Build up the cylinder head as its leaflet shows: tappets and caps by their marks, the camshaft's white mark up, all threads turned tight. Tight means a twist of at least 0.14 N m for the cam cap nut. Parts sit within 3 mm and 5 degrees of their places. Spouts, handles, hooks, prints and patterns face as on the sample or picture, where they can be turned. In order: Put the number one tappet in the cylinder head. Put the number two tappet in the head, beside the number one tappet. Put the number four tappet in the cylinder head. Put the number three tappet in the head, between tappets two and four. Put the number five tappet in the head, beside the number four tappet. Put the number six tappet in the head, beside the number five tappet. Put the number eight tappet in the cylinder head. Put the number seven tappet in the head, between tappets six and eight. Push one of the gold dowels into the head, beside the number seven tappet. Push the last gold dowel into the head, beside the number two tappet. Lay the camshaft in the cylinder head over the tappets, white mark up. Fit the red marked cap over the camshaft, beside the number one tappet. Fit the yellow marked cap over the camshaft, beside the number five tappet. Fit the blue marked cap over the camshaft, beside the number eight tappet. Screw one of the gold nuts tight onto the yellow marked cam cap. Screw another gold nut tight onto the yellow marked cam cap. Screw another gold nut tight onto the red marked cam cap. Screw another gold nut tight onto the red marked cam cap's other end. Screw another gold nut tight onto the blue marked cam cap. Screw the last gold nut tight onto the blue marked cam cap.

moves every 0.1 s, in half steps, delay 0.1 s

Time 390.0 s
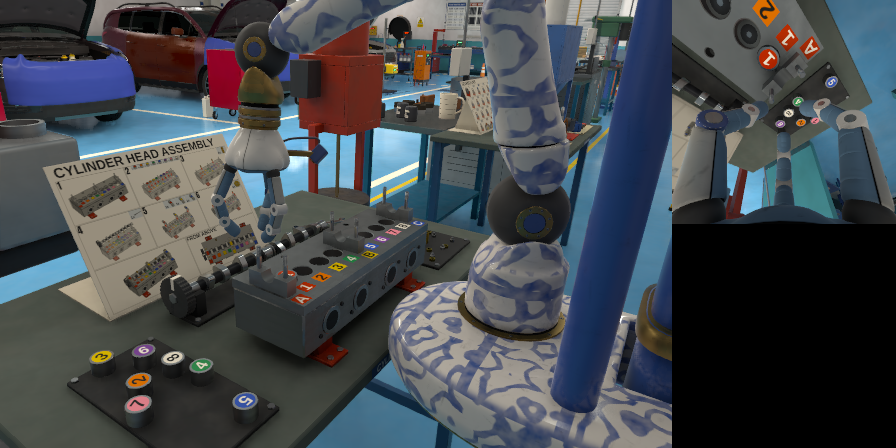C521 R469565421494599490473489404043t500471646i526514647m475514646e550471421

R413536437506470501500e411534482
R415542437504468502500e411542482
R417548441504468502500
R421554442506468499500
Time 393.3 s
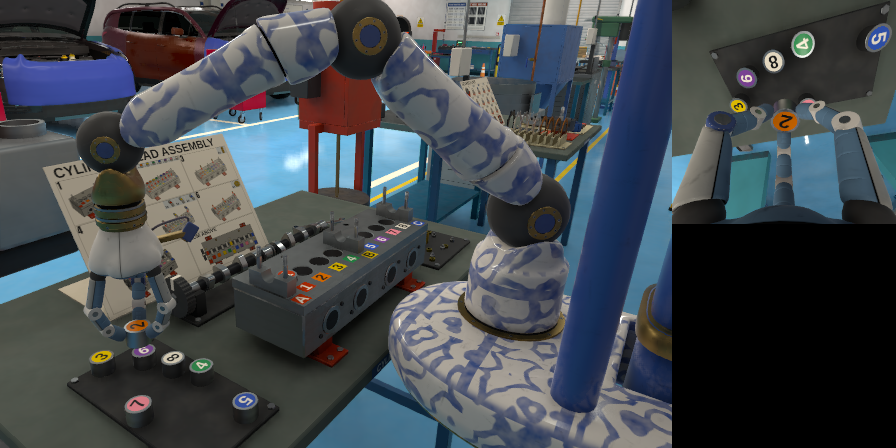C521 R435588396500600499518499402030t500478646i520512646m480511647e508496412

R557416546500538500500
R568430553500538498500
R575442558502538498500
R579454564502538498500
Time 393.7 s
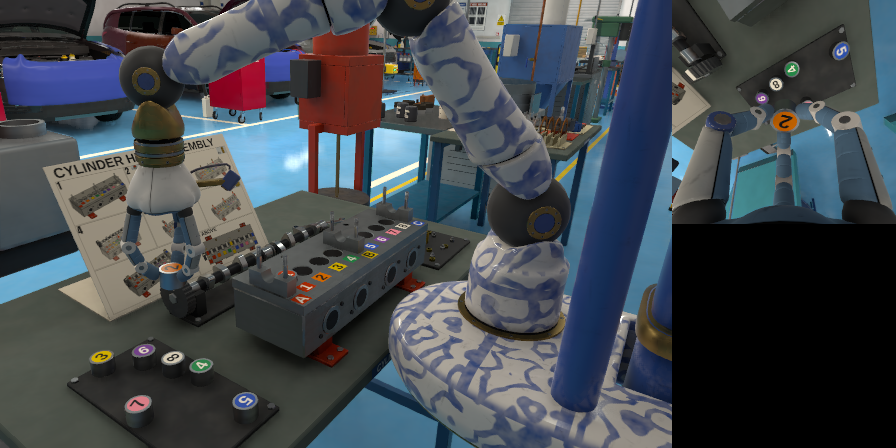C521 R447571406499600499491499400029t500479646i520512646m480511646e522484414

R586462567500538498500
R588472569500538498500
R588478569500538498500
R586486569500538498500
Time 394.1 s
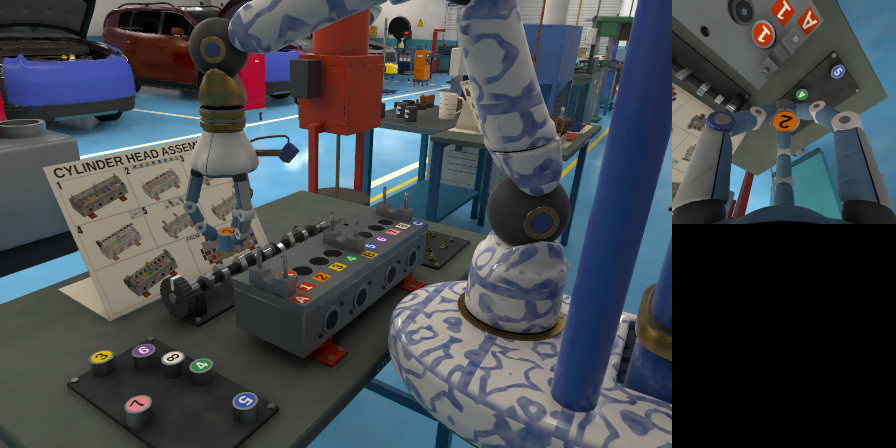C521 R464563420499600499463499407029t500479646i520512646m480511646e540474418

R586496569500536498500
R586514569502538498500
R579534560502536498500
R555558542500534498500
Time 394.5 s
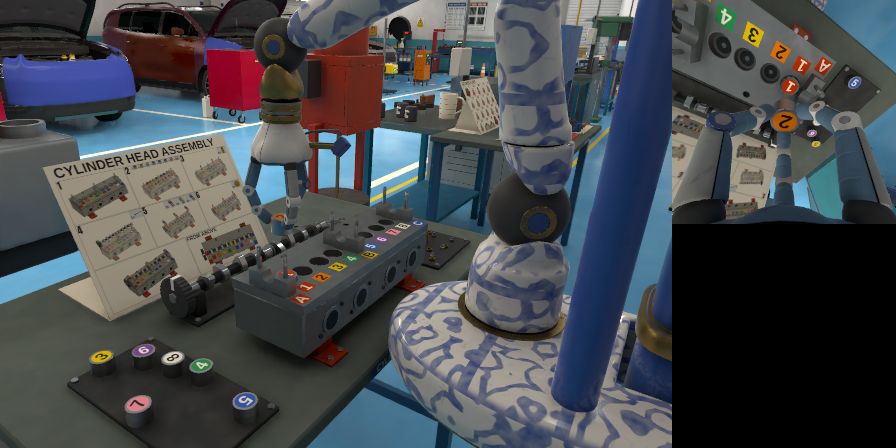C521 R482564434499600499439499421029t500479646i520512646m480511646e555470420

R529572523500530498500
R509566509502522498500
R502550502502514500500
R502526500500508500500
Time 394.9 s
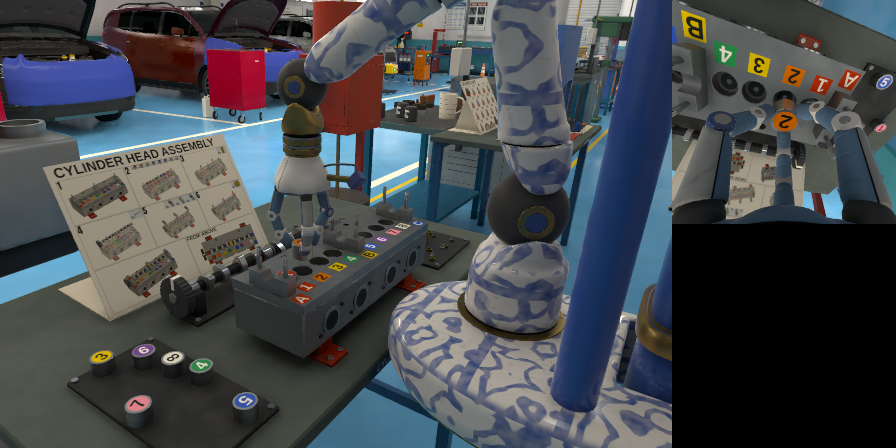C521 R488578439500600500425500434029t500479646i520512646m480511646e555470421

R500508500
Rt500512495i485491493m516491493
Rt500510496i488493494m513493494
R500500500
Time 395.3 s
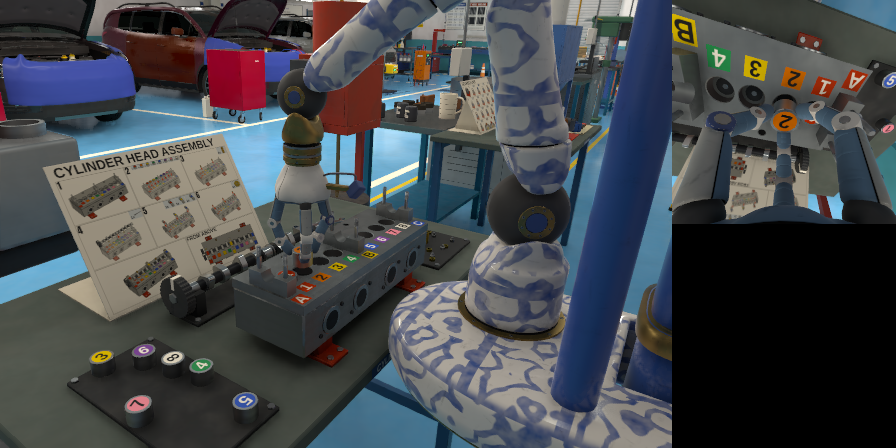C521 R488580439500600499423500436030t500478646i520512646m480511646e553470422

R500506500500498500500
R500512500
R500516500500498500500
R500518500
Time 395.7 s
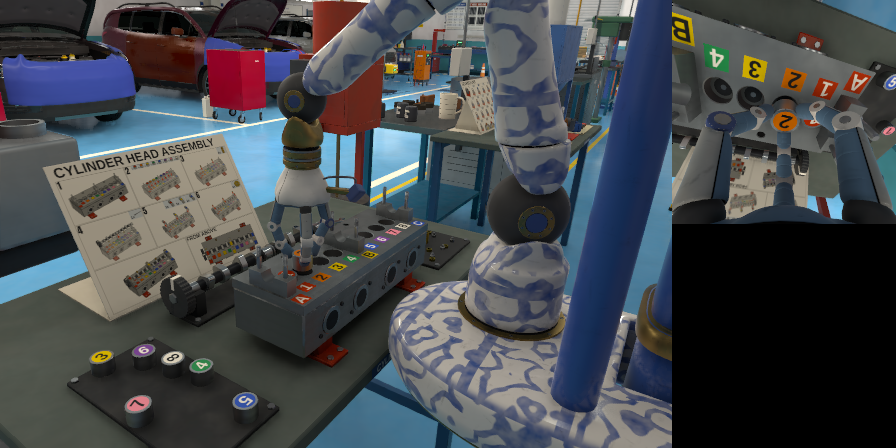C521 R488582439500600499424500435030t500478646i521512646m480511647e552470422

R500520500
R500520500
R500512500
hold
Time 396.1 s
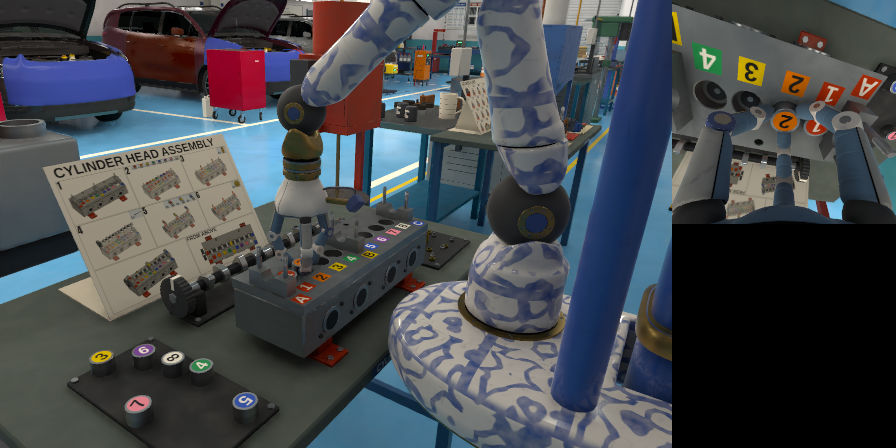C521 R488586439500600500424500435030t500478646i521512646m480511647e549471422

hold
Rt500507497i490494496m510494496
R500498500t500502499i497498499m503498499
Rt500499500i501500500m499500500
Rt500499500i501501500m499501500
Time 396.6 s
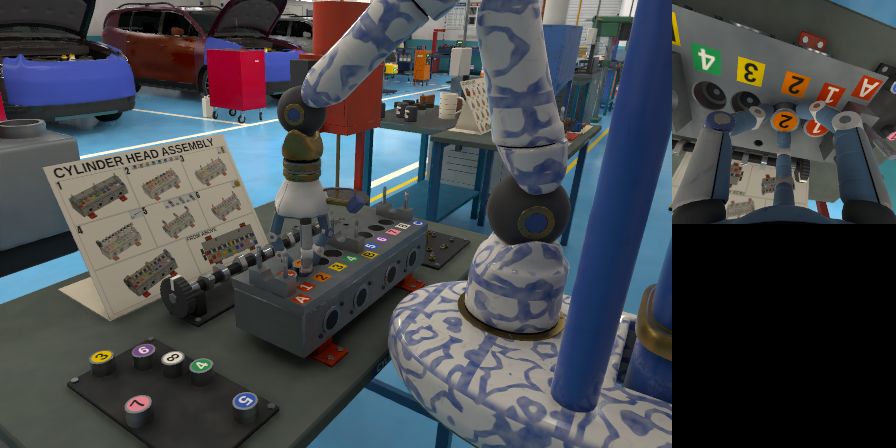C521 R488586439500600500424500435031t500477646i521512646m480512647e549471422

R500498500t500499500i501501500m499501500
Rt500498500i502501500m498501500
Rt500496500i503502500m497502500
Rt500496500
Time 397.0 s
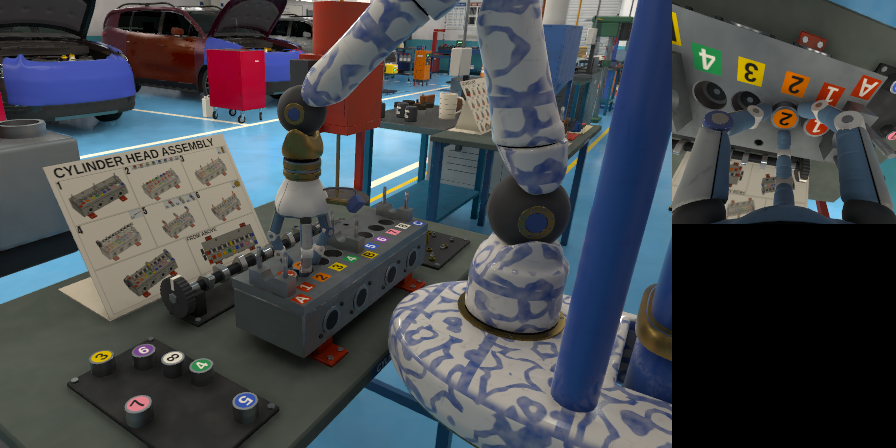C521 R488586439500600500424500435036t500475647i523514646m478513647e549471422

Rt500499500i499499500m500500499
R500482500500502500500t500498500i501500500m498501500
R500454500502504500500m498501500
R493430493504510500500m498501500
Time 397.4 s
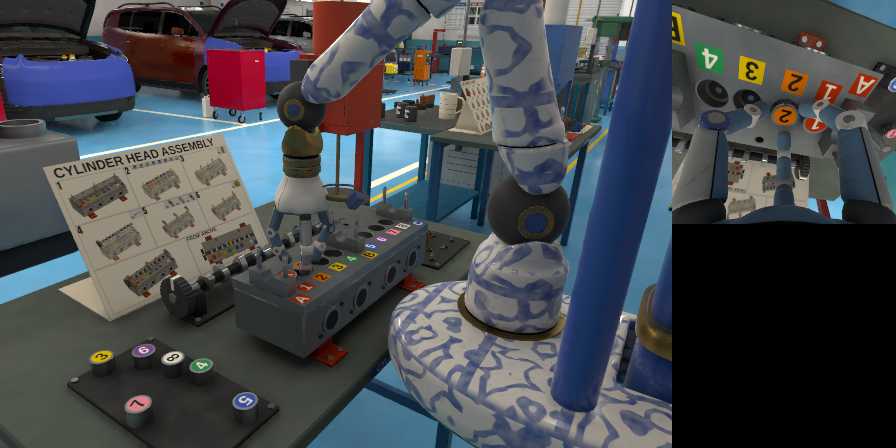C521 R488583439500600500423500436041t500472647i524514647m476514647e550471422

R480414480506516499500t500499500
R459426460506518497500
R439452440506518497500
R426482428506518497500
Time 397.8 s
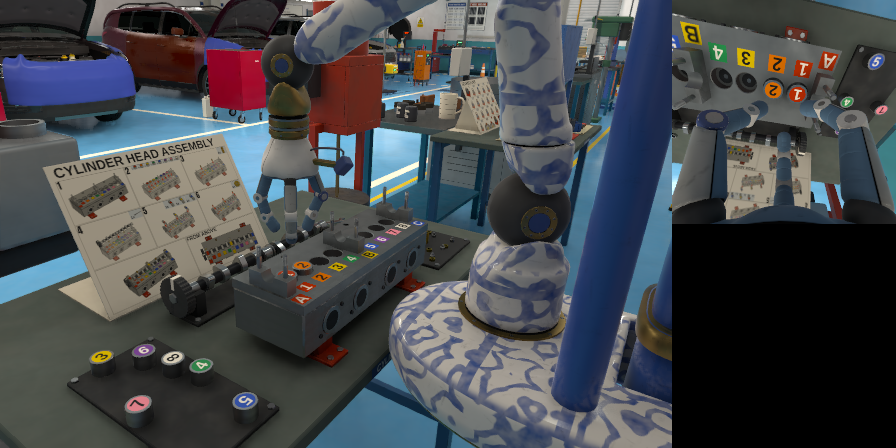C521 R482567433501600504417503444043t500471647i526515647m475515647e555470420

R423504424506520499500
R425522424506520499500e424526472
R425534426506518501500e422532464
R430550429506518501500
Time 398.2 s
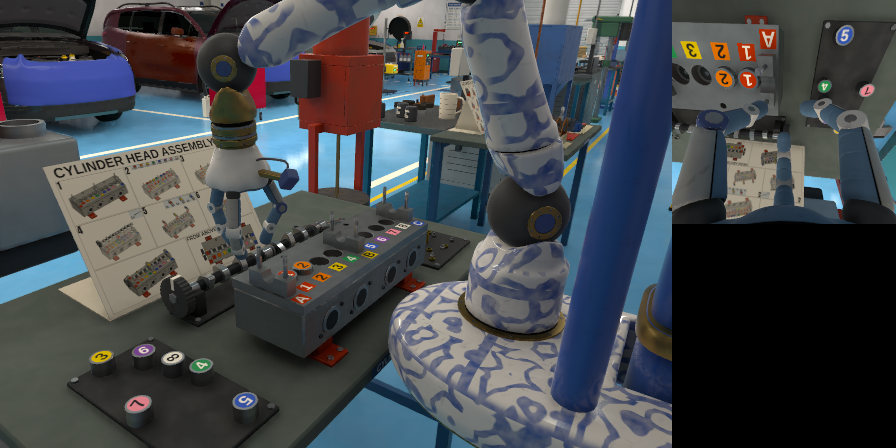C521 R466569417504600508410507457043t500471647i526515647m474515647e541474416

R439566438506520501500
R453584453504520502500
R466596466504518504500
R480598480506516503500
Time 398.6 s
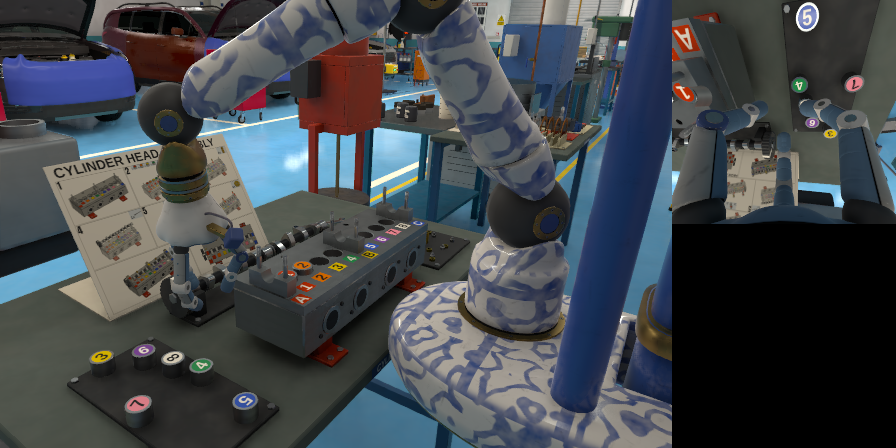C521 R454584405506599512405509470043t500471647i526515647m474515647e525483409

R491592491506516501500
R498578498504512502500
R500560500502508502500
R500536500500504502500
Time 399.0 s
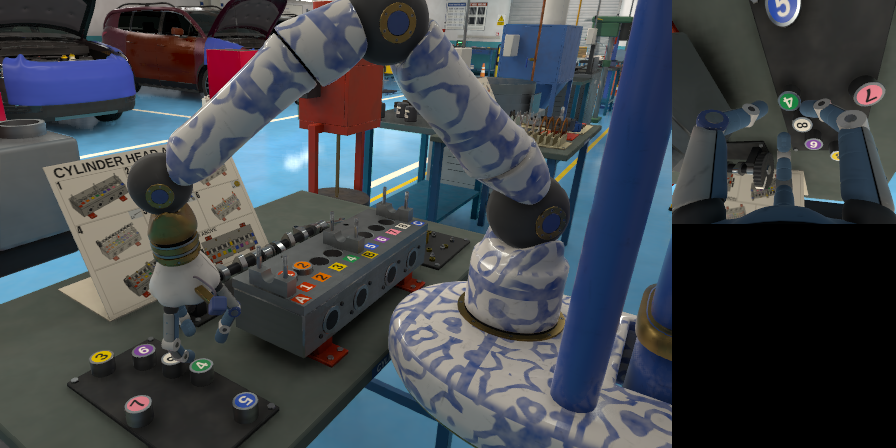C521 R453602403507598516402510481043t500471647i526515647m474515647e515491403

R500514500
hold
hold
R500502502
R500514500
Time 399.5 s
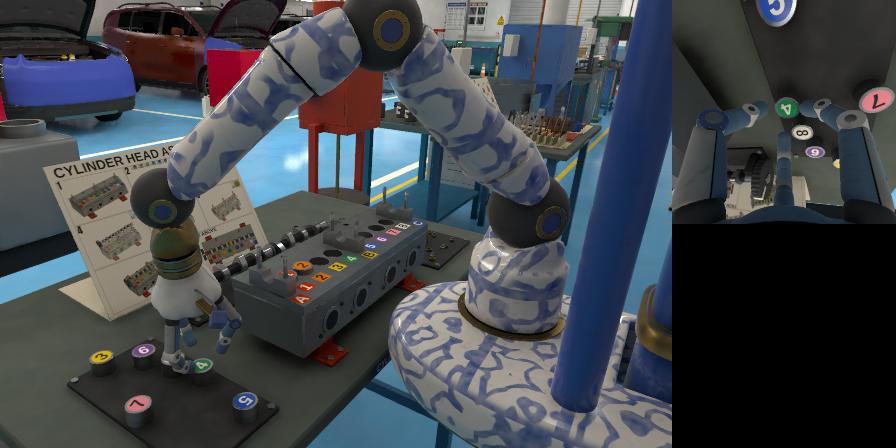C521 R453605403506599516402509482043t500471647i526515647m474515647e513493403

R500526500
R500530498
R500526500t500503500i498499500m502499500
R500518500t500508500i493496500m507496500
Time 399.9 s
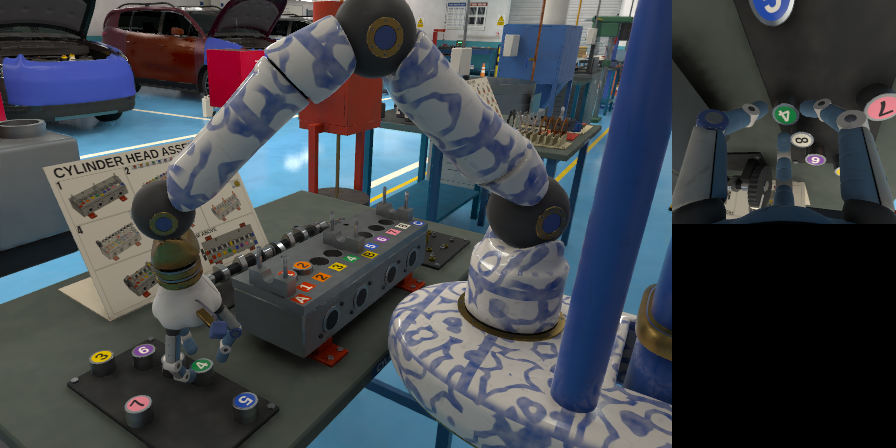C521 R452610403506599516402509482043t500471647i526515647m474515647e511495402

Rt500502499i498499499m502499499
Rt500506498i492495497m509495497
Rt500500501i497498500m501500500
Rt500499500i500500501
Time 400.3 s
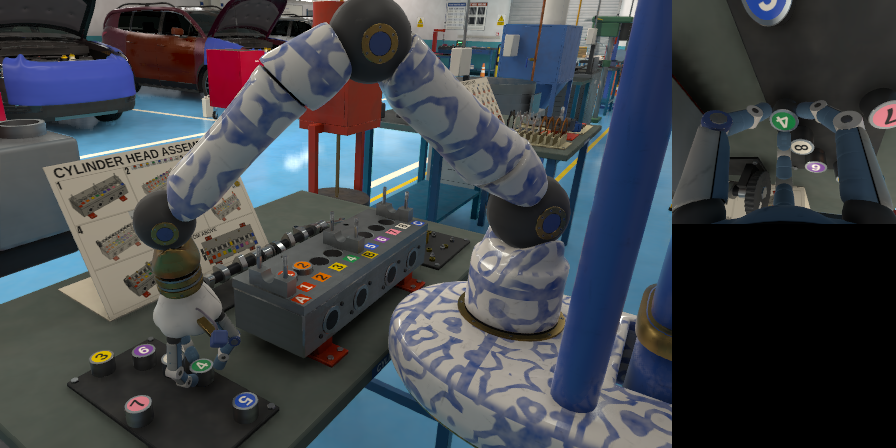C521 R452612403506599516402509482034t500475646i521512646m479512646e510496402

Rt500505498i494497497m506496497
R500496500t500509496i488494494m512493494
R500474500t500507498i491495496m510494496
R500446502t500508497i490495496m511494496
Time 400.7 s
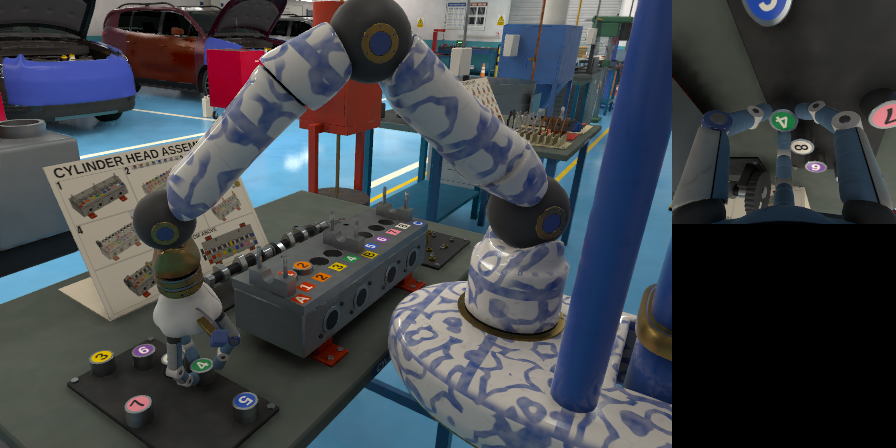C521 R452612403506599516402509482031t500476646i520511645m479512646e510496402

R500420502500504500500
R502404502500506500500t500509497i489494495m512493495
R504396504500508500500t500510496i487493494m514492493
R509396509500508500500t500511495i485492493m515491492
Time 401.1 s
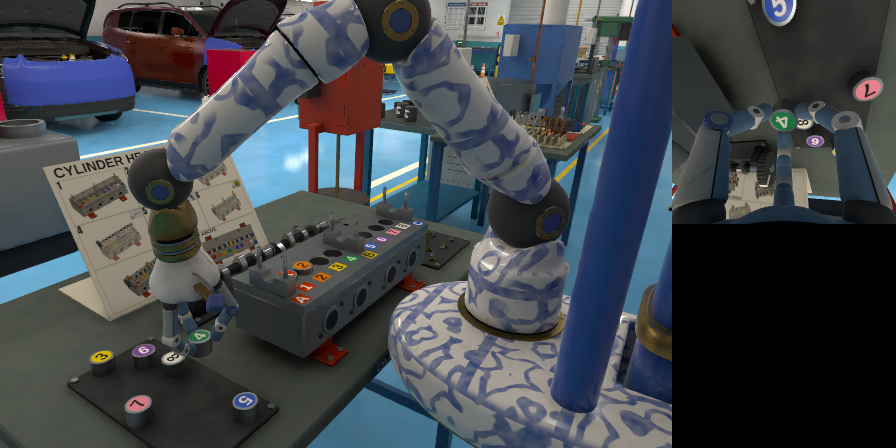C521 R452597403506599516402509484031t500477646i520511646m480512646e516490404

R516398520500508500500m516491492
R526404531502508500500t500511495
R537414544502508498500
R548428555500506498500
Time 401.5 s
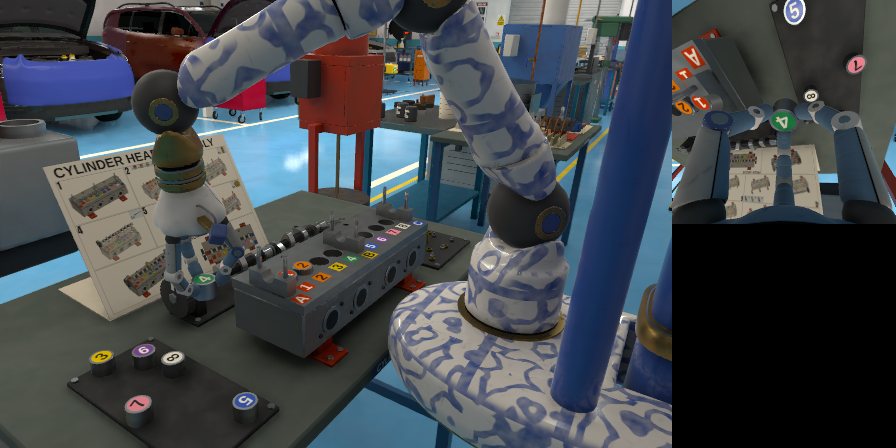C521 R456575407506599515401508490030t500477645i520511645m480512646e527481408

R557448564500506498500
R564462571500508500500
R569478575502508500500
R571490577502508498500
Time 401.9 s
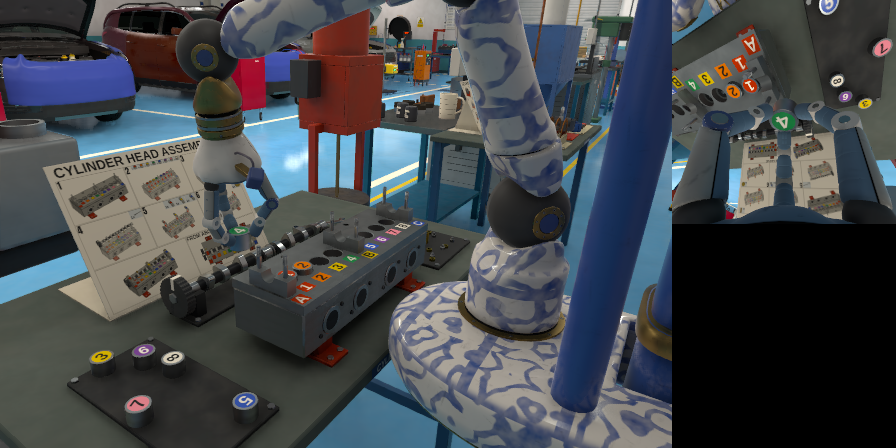C521 R467563420507599515400508495030t500477645i520511645m480512646e540474414

R571500579500508498500
R571506579500508498500
R571510577502506498500
R571516577502506498500
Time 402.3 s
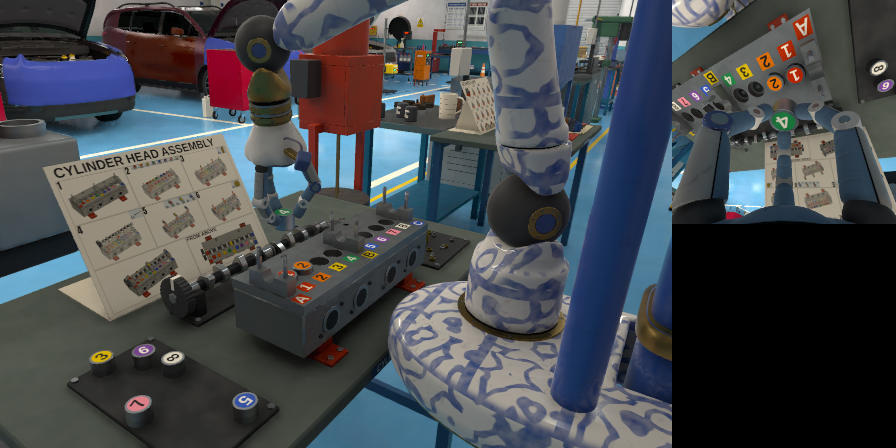C521 R482562437508599514400508500030t500477645i520511645m480512646e553470419

R566526573500508500500
R562538568500508500500
R546550551502506498500
R528560531502506498500
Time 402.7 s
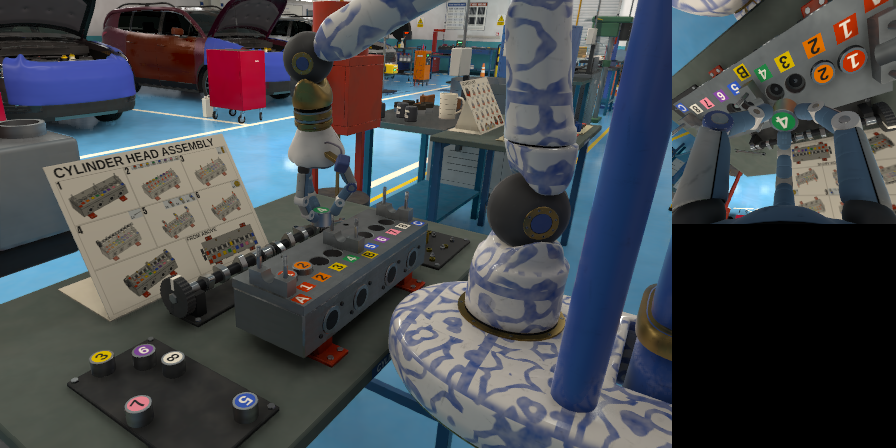C521 R497568452509599514400508505030t500477645i520511645m480512646e561469421

R511556513
R504544504500502500500
R502524502
R500508500
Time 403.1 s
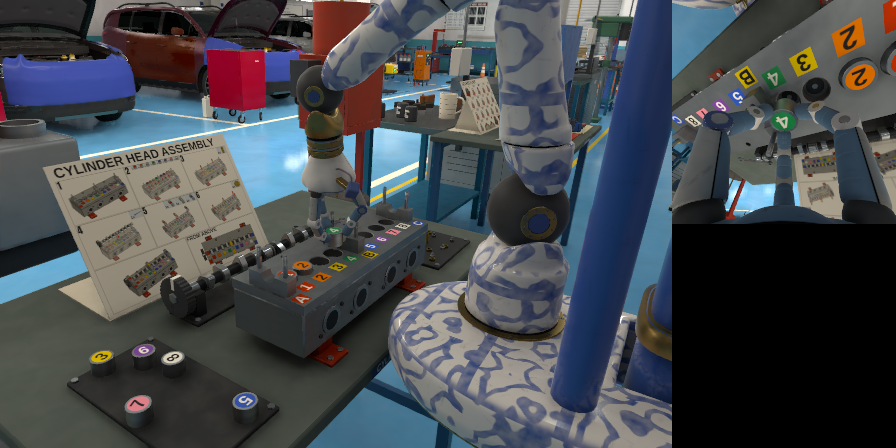C521 R501579457510599514401509508030t500477645i520511645m480512646e556470422

hold
hold
R498504500500502500500
R498512500
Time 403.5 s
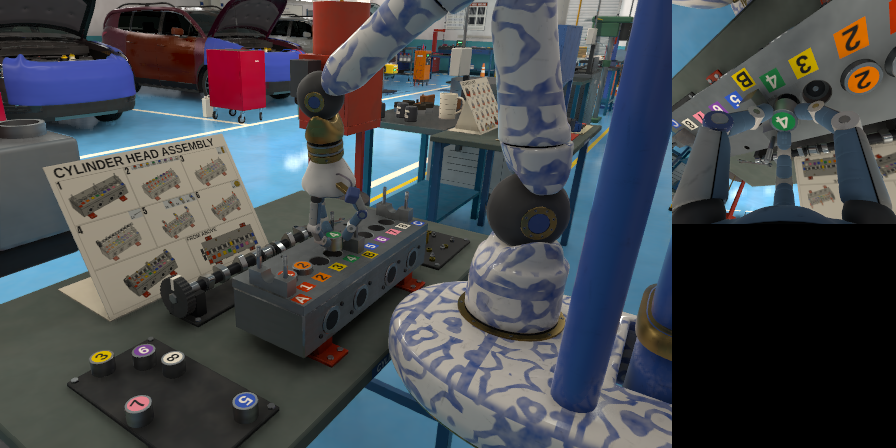C521 R501580457510599514401509509030t500477645i520511645m480512646e555470422

R500518500
R500520500
R500514500
hold
